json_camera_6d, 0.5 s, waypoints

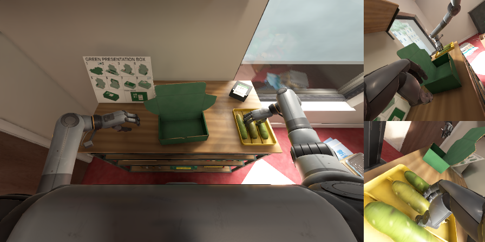R 443 20 772, -1 52 85, -100 -3 0, 44, tips 17 17 123, 26 78 125, 6 75 123, -15 79 121. L -241 25 601, 38 31 87, -81 57 15, 37, tips 17 -20 123, 26 -73 124, 6 -73 125, -13 -41 67. Base. Head 0 58. Camera 1490, 0 -53 -85
{"right": {"position": [0.443, 0.020, 0.772], "rotation": [-0.024, 0.852, -0.523, -1.000, -0.026, 0.003], "gripper": 0.044, "thumb": [0.017, 0.017, 0.123], "index": [0.026, 0.078, 0.125], "middle": [0.006, 0.075, 0.123], "ring": [-0.015, 0.079, 0.121]}, "left": {"position": [-0.241, 0.025, 0.601], "rotation": [0.455, 0.757, -0.469, -0.806, 0.574, 0.146], "gripper": 0.037, "thumb": [0.017, -0.020, 0.123], "index": [0.026, -0.073, 0.124], "middle": [0.006, -0.073, 0.125], "ring": [-0.013, -0.041, 0.067]}, "base": [0.000, 0.000, 0.000], "head": [0.000, 1.014]}

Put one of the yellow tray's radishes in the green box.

{"right": {"position": [0.442, 0.023, 0.777], "rotation": [-0.022, 0.848, -0.530, -1.000, -0.021, 0.008], "gripper": 0.033, "thumb": [0.017, 0.023, 0.124], "index": [0.026, 0.071, 0.125], "middle": [0.006, 0.070, 0.125], "ring": [-0.015, 0.072, 0.121]}, "left": {"position": [-0.241, 0.024, 0.602], "rotation": [0.455, 0.757, -0.470, -0.806, 0.574, 0.144], "gripper": 0.037, "thumb": [0.017, -0.020, 0.123], "index": [0.026, -0.073, 0.125], "middle": [0.006, -0.072, 0.125], "ring": [-0.013, -0.041, 0.066]}, "base": [0.000, 0.000, 0.001], "head": [0.002, 1.013]}
